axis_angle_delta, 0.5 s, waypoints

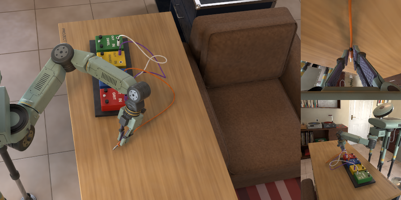R 635 -48 48, -28 -23 -93, 57 -82 3, 13. Base. Camera 468 -905 1540, 17 56 -81, 97 -21 6

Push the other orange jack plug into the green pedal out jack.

position: 1.7 9.4 13.7; rotation: -0.06 -0.96 -0.28 20.0; gripper: 0.0
base: 0.0 0.0 0.0
